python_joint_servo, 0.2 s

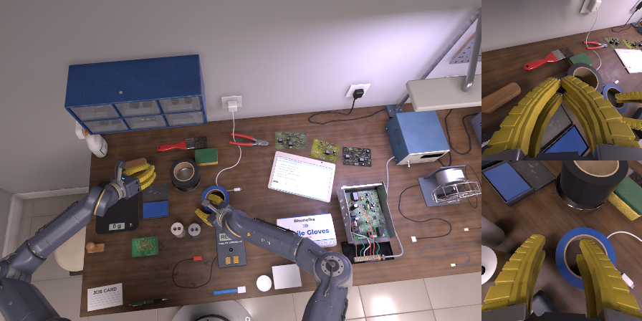R joints 75 7 -111 88 -138 29 25, 563 211 37, 22 67 -71, 96 -29 2, 55. L joints 1 62 -10 115 -146 44 32, 590 442 146, 82 -23 -53, -3 -93 36, 0. Camera 322 -41 1312, 35 15 -93, 39 -92 0
right.servo_j([1.308, 0.117, -1.945, 1.534, -2.410, 0.509, 0.436])
right.gripper.move(0.055)
left.servo_j([0.019, 1.077, -0.173, 2.010, -2.546, 0.771, 0.556])
left.gripper.move(0.000)

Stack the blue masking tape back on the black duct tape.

right.servo_j([1.291, 0.108, -1.950, 1.510, -2.418, 0.494, 0.439])
right.gripper.move(0.054)
